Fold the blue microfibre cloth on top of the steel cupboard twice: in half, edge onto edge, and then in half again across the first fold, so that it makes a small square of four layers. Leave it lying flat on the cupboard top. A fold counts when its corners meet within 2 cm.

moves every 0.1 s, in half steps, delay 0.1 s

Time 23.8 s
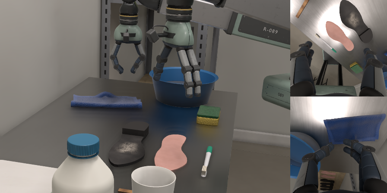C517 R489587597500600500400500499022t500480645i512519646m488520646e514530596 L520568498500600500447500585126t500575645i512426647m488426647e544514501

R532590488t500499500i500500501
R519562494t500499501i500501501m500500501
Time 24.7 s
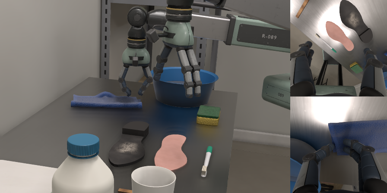C517 R495603595500600500400500495022t500480646i512519647m488519647e520544594 L520568498500600500447500585126t500575645i512426647m488426647e544514501

R499546498
R501540497
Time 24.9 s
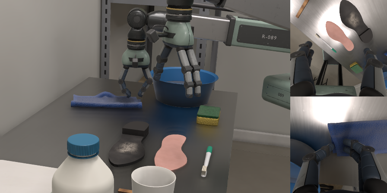C517 R495606595500600500400500495022t500480646i512519647m488519647e520547594 L520568498500600500447500585126t500575645i512426647m488426647e544514501

R502528499
hold
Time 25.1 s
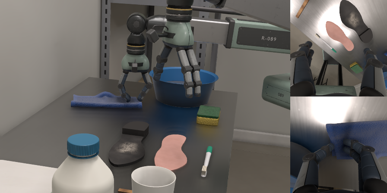C517 R495610595500600500400500495022t500480646i512519647m488519647e520550594 L520568498500600500447500585126t500575645i512426647m488426647e544514501

hold
Rm500501500
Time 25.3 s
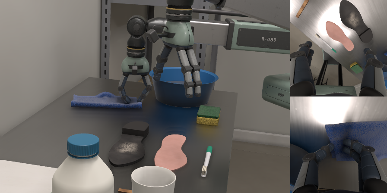C517 R495610595500600500400500495021t500480646i512519647m488519647e520550594 L520568498500600500447500585126t500575645i512426647m488426647e544514501

Rt500499500
hold
Rt500505500i500495500m500495500
R497504499
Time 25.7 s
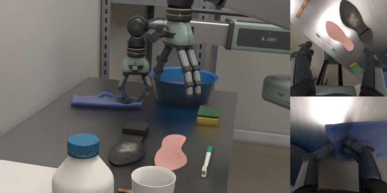C517 R495610595500600500400500495021t500480646i512519647m488519647e520550594 L520568498500600500447500585126t500575645i512426647m488426647e544514501

R493504499t500505500i500495500m500495500
R488504499t500505500i500495500m500495500
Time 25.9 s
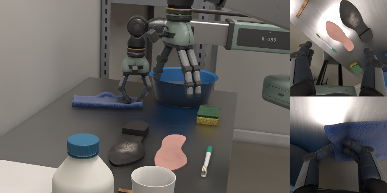C517 R495610595500600500400500495014t500484646i512515646m488515646e520550594 L520568498500600500447500585126t500575645i512426647m488426647e544514501

R487504499t500505500i500496500m500496500
R487504499t500505500i500496501m500496501
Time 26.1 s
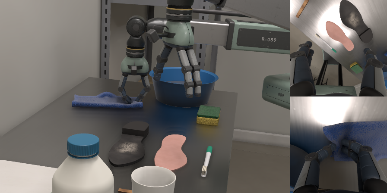C517 R494611595500600500400500495010t500486646i512513646m488513646e519550594 L520568498500600500447500585126t500575645i512426647m488426647e544514501

R487504499t500505500i500496501m500496501
Rt500506500i500496501m500496501
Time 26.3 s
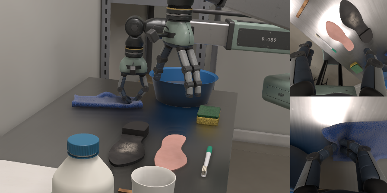C517 R493611595500600500400500495004t500488646i512510646m488510646e518550594 L520568498500600500447500585126t500575645i512426647m488426647e544514501

Rt500501499i500495500m500495500
R497504499i500495500m500494500
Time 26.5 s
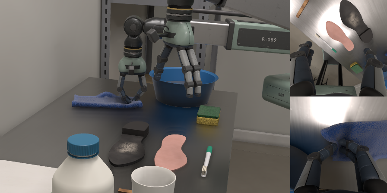C517 R493610595500600500400500495002t500488647i512508647m488508647e517550594 L520568498500600500447500585126t500575645i512426647m488426647e544514501

Ri500494500m500494500
Ri500494500m500497500
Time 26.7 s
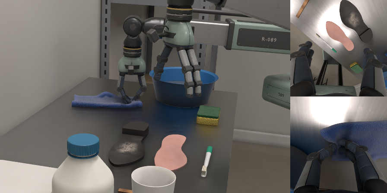C517 R492610595500600500400500495002t500486647i512506647m488505647e517550594 L520568498500600500447500585126t500575645i512426647m488426647e544514501

Rt500509497i500496498m500496498
Rt500518492i500490494m500489494
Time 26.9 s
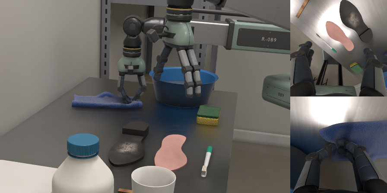C517 R492610595500600500400500495000t500487646i512504647m488504647e517550594 L520568498500600500447500585126t500575645i512426647m488426647e544514501

Rt500526487i500484491m500483491
Rt500527486i500482490m500482490
hold
R499500498
R491480500
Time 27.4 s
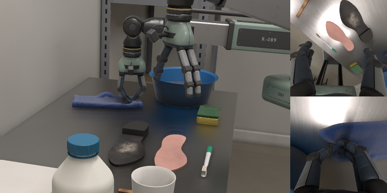C517 R492610595500600500400500495000t500488646i512504646m488503646e517550594 L520568498500600500447500585126t500575645i512426647m488426647e544514501

R479456498
R464432498
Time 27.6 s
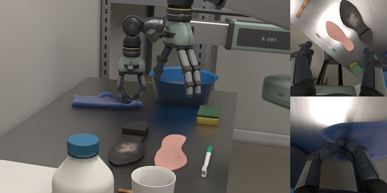C517 R491609595500600500400500495000t500489646i512504646m488503646e517550594 L520568498500600500447500585126t500575645i512426647m488426647e544514501

R452420499t500524487
R438422499
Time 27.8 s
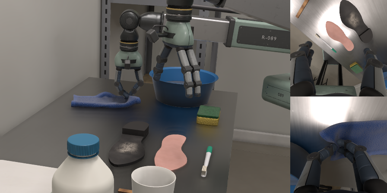C517 R488603595500600500400500495000t500489646i512504646m488503646e512544594 L520568498500600500447500585126t500575645i512426647m488426647e544514501

R427430497
R416442498
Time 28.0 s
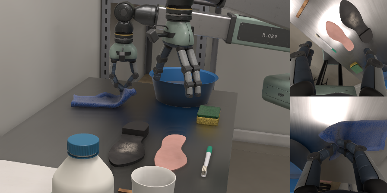C517 R484598595500600500400500495000t500489646i512504646m488503646e510541594 L520568498500600500447500585126t500575645i512426647m488426647e544514501

R409456496499500503500
R407476497500500515500
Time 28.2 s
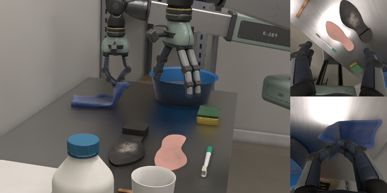C517 R475593594500600500400500495000t500489646i512504646m488503646e500535594 L520568498500600500447500585126t500575645i512426647m488426647e544514501

R407494497499500529500
R411518497501500537500
